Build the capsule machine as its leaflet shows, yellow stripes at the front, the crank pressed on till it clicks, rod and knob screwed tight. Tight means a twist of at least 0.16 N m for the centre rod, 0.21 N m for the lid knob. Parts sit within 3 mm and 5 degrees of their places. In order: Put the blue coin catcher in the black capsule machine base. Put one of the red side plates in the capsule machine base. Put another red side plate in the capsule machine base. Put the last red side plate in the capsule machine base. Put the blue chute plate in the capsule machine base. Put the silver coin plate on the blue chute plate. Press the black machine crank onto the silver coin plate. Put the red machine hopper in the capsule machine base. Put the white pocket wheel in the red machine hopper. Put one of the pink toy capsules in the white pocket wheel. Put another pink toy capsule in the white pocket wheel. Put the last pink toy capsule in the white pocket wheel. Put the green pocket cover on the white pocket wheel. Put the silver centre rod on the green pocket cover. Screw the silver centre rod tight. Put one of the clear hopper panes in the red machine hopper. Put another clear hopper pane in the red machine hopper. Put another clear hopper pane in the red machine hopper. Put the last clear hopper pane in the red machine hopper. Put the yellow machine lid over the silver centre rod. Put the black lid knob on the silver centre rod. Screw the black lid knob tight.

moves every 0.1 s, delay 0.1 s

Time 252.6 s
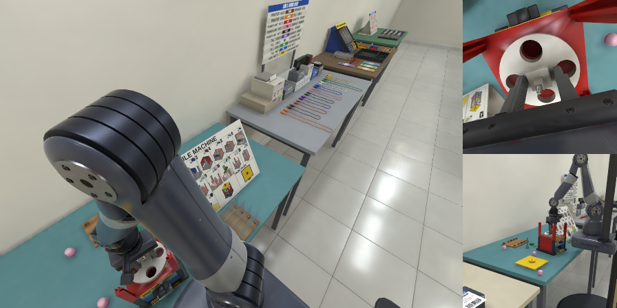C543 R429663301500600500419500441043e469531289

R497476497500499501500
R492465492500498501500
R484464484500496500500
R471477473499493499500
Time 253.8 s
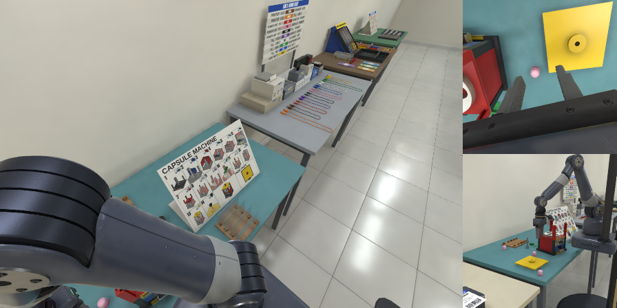C543 R395660261500600500441500419050e454538272

R484524443500489501500
R489524442500490500500
R493523441499490500500
R496523442499490501500
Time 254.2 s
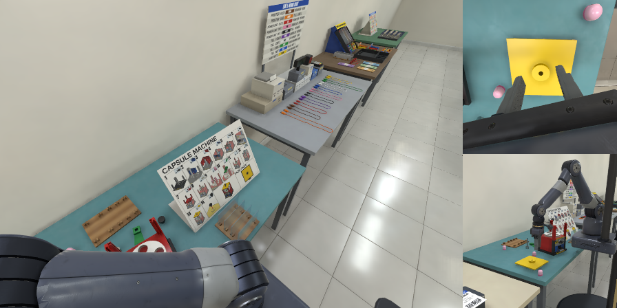C543 R388671235500600501454501411050e443548259

R499521446499491501500
R500519452499492500500
R501515462499493500500
R501510473499495500500
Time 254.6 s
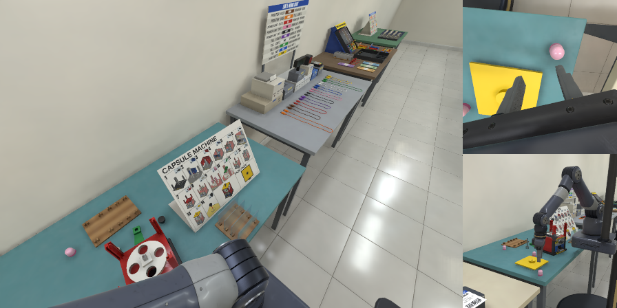C543 R387679213500600500467500406050e439559245

R501506485
R501503494
hold
hold
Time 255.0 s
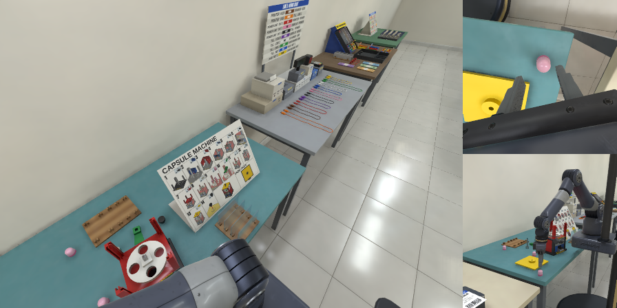C543 R387682207500600499469499405050e438563240

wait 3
R500499501
hold
hold
R499509498501499500500
R498518496
R499521497
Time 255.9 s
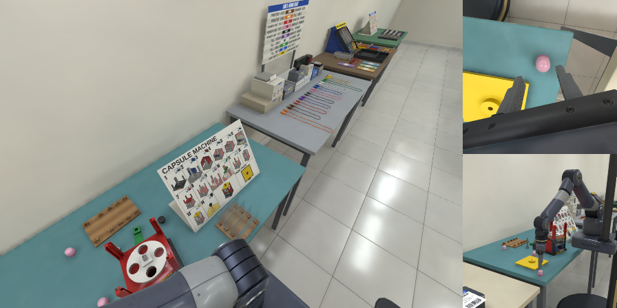C543 R387683206500600500470500405050e437564239

R500520499
R500515500
R500510500
hold
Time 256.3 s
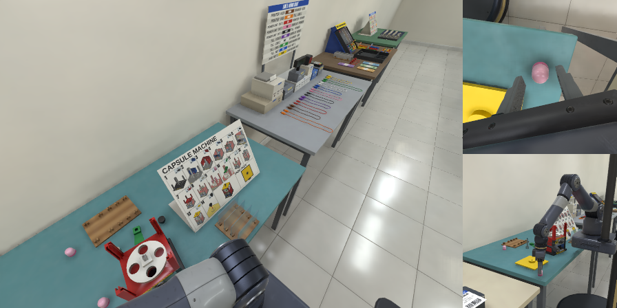C543 R387691206500600500470500405050e435570237

hold
R501499501500500501472
R501500501
hold
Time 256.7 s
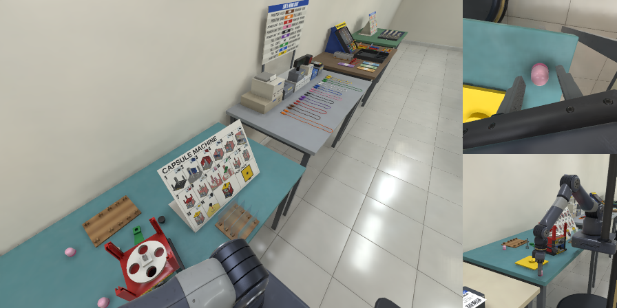C543 R386693206500600500470500405049e434571237

hold
hold
hold
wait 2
R501491501
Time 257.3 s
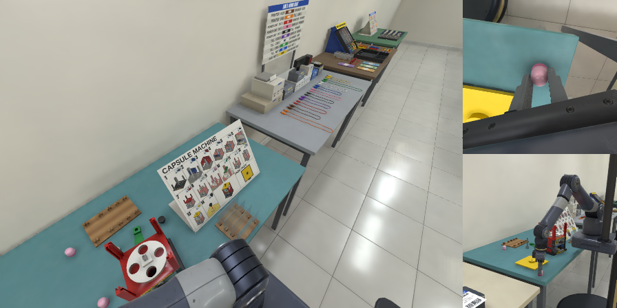C543 R386693206499600500470500405025e434571236

R501483502500501500500
R503479509500503500500
R507478518500506499500
R510475529500509500500
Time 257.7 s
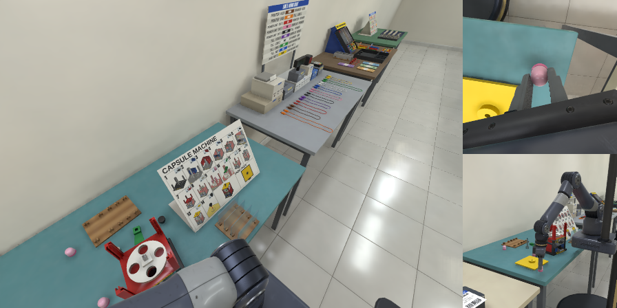C543 R387686208499600500467500406025e436566239

R513470538500512500500
R516467544500514500500
R517466547500515500500
R517465548500515499500
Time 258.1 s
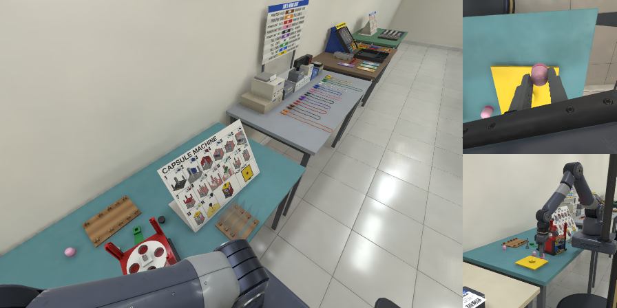C543 R393673225499600500450499414025e443553249

R517465547500515499500
R518465548501516500500
R517465548501515500500
R517465548500515499500
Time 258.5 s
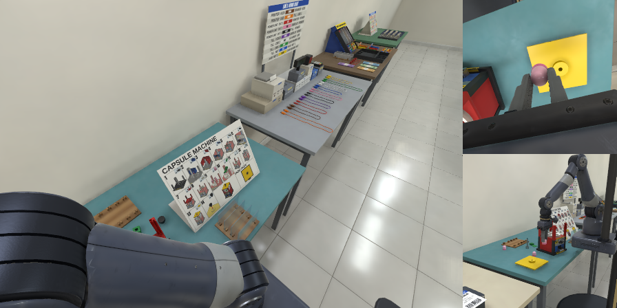C543 R401658246499600500431499428025e455539263

R517465547500515499500
R517465548501516500500
R517465548501516500500
R517466549500516499500
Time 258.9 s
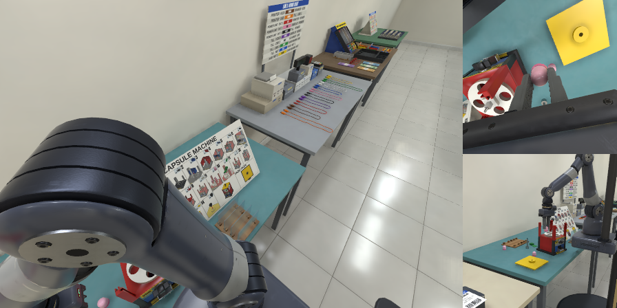C543 R408642266499600500416499446025e471530275

R517470549500516499500
R518486552501516500500
R519505553501516500500
R517521549500516499500
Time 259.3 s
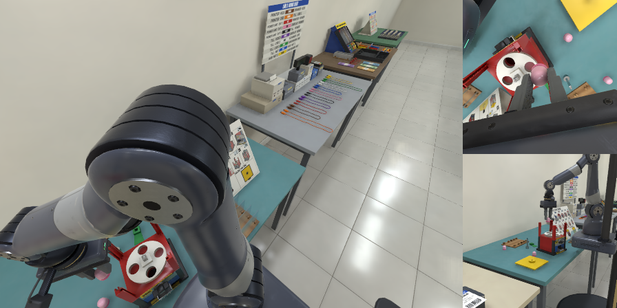C543 R416634288499600499405499468025e485526281

R515530544500514499500
R512533534501511500500
R509532525501508500500
R506525516501505500500
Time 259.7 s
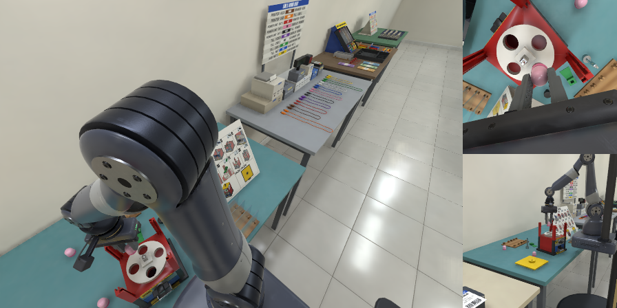C543 R422645304500600499401500485025e480527286

R504516510501503500500
R502507505
hold
hold
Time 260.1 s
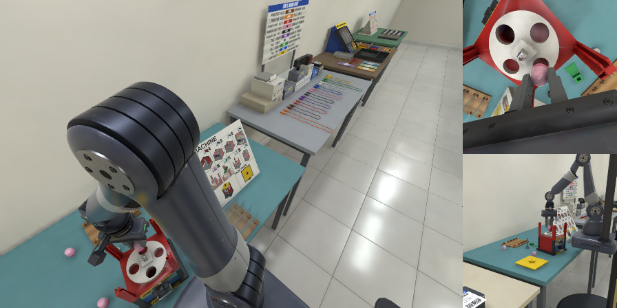C543 R424653309500600500400500491025e475529290

hold
R500505500
R500511501499500501500
R500512501
R500510500
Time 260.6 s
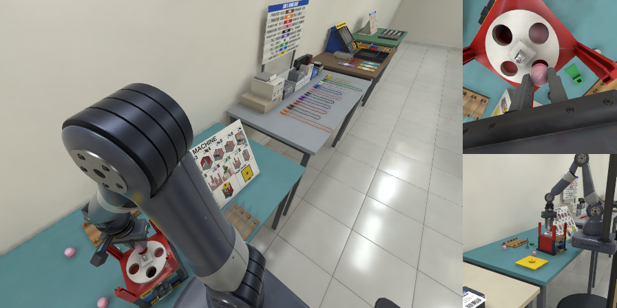C543 R423656309499600499400499491025e472530291

R500509500
R500508500500499500500
R501508500
R501508500
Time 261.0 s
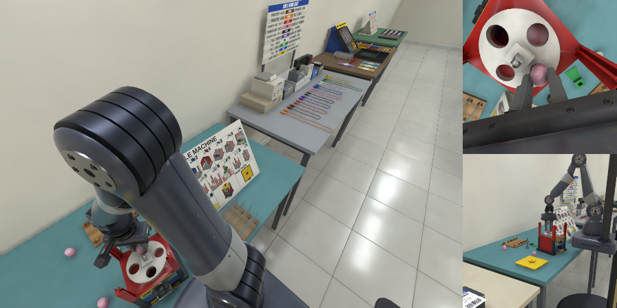C543 R423659309499600499400499490025e469531292

R501508500
R501507500
R501504500
hold
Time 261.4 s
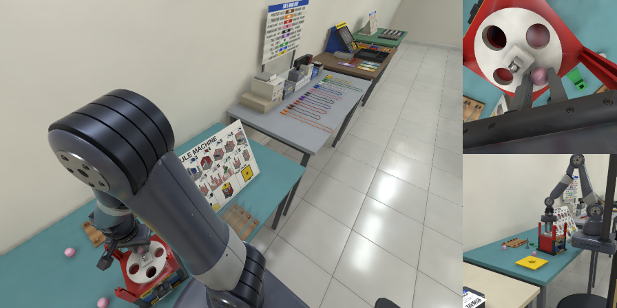C543 R423663309499600499401499490025e466532293

hold
R500500500
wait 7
R501500500500500500514
R501500500500500500512
hold
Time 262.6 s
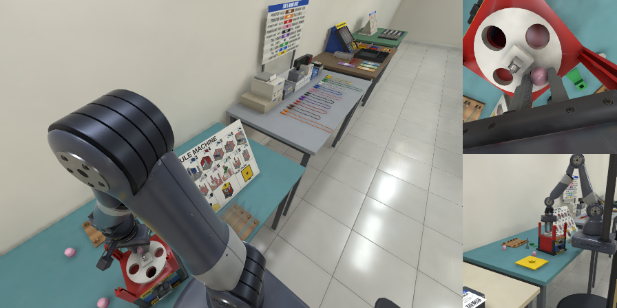C543 R423663309499600499401499490031e466532293

hold
R500497501
R501489501
R501479500500501500500
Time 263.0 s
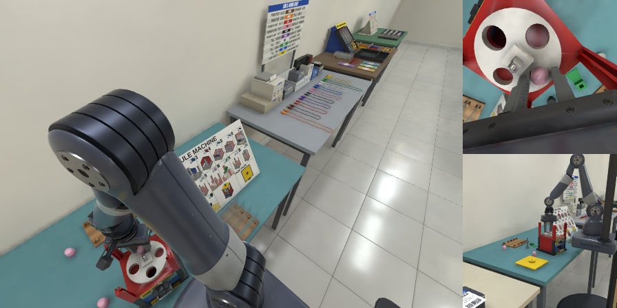C543 R423662309499600499401499490037e466532293

R498468497500503500500
R495459495500505500500
R493454493500507500500
R489455489500510500513
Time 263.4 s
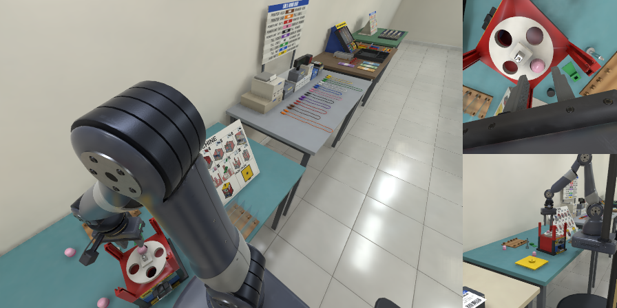C543 R421647307499600499400499495037e476528289

R480466480500517500500
R472484472500524499500
R469506469500525499500
R472524472500523500500
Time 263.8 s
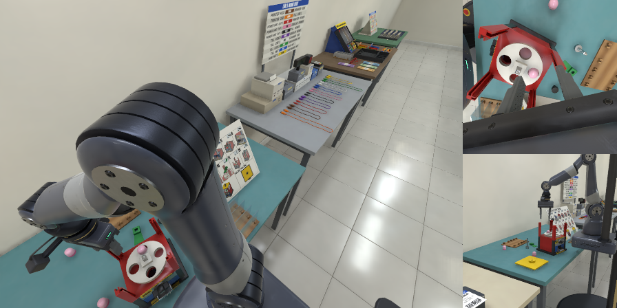C543 R411635298500600500403500524050e481527284

R478537478500519500500
R482544482500516500500
R484546485499514501500
R485548485499514501500
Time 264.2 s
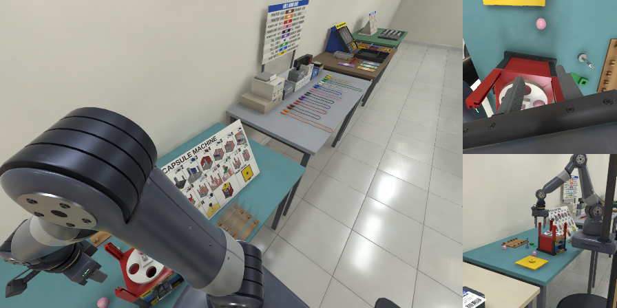C543 R401652288501600500413500550050e464532283

R486547485500513501500
R486546485500512501500
R488542487500511500500
R490537490500509500500
